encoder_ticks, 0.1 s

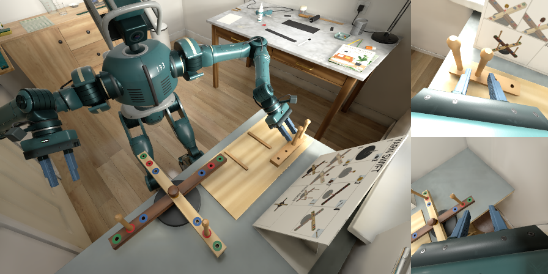R joints 108 77 -73 128 -104 93 59, 434 -332 255, 68 -12 -72, -18 -98 -1, 43. L joints 92 78 -97 115 -137 63 71, 528 426 74, 69 28 -67, 37 -93 -1, 38. Torso joints 247. Base. Camera 849 -111 716, -58 27 -77, 48 88 -5
3280,2925,1216,3510,870,3104,2716,43,3090,2940,941,3351,488,2765,2856,38,247,0,0,2048

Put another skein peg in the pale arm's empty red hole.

3280,2924,1216,3510,870,3104,2716,43,3089,2938,941,3347,487,2762,2856,38,247,0,0,2048
